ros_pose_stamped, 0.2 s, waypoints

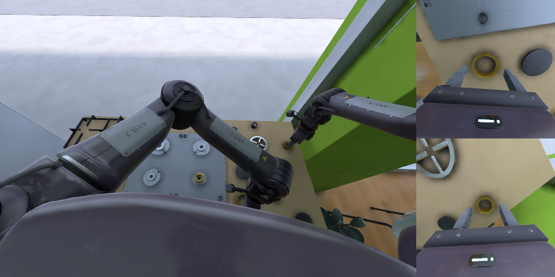R 557 -343 906, 0 0 -100, 85 -53 0, 64. L 241 -128 906, 0 0 -100, 100 -9 0, 86. Base. Head 10 58. Camera 124 9 1532, 52 9 -85, 17 -98 0
right_pose: {position: {x: 0.5574, y: -0.3431, z: 0.9056}, orientation: {x: 0.875, y: 0.484, z: 0.001, w: 0.000}}
right_gripper: {position: 0.0637}
left_pose: {position: {x: 0.2412, y: -0.1276, z: 0.9061}, orientation: {x: -0.737, y: -0.676, z: 0.000, w: 0.001}}
left_gripper: {position: 0.0862}
base: {forward: 0.0000, left: 0.0000, turn_left: 0.000}
head: {pan: 0.174, tilt: 1.014}

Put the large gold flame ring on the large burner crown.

right_pose: {position: {x: 0.5574, y: -0.3434, z: 0.9059}, orientation: {x: 0.875, y: 0.484, z: 0.001, w: 0.000}}
left_pose: {position: {x: 0.2408, y: -0.1264, z: 0.8945}, orientation: {x: -0.736, y: -0.677, z: 0.000, w: 0.001}}
base: {forward: 0.0000, left: 0.0001, turn_left: 0.000}
head: {pan: 0.175, tilt: 1.014}
